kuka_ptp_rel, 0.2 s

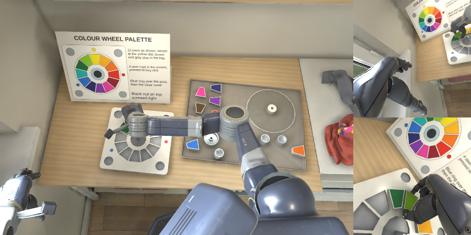R joints 4 65 -86 71 30 -70 71, 561 63 792, 0 0 -100, 100 8 0, 26, tips 15 18 124, 15 74 125, 6 45 63, -10 43 56, -22 42 51. L joints -91 -66 145 128 83 -113 20, 316 354 1052, 0 0 -100, -100 0 0, 96, tips 15 12 123, 21 -106 124, 4 -106 125, -13 -107 122, -28 -104 102. Torso joints 526. Base. Camera 70 39 1847, 39 -13 -91, -33 -95 0

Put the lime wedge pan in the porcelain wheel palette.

R: PTP_REL {A1 0.12, A2 0.22, A3 0.19, A4 0.41, A5 0.17, A6 -0.42, A7 -0.11}
R: GRIP(29.2)
R: SET_thumb({thumb_x 0.1, thumb_y -4.6, thumb_z 0.1})
R: SET_index({index_x -0.2, index_y 4.8, index_z 0.1})
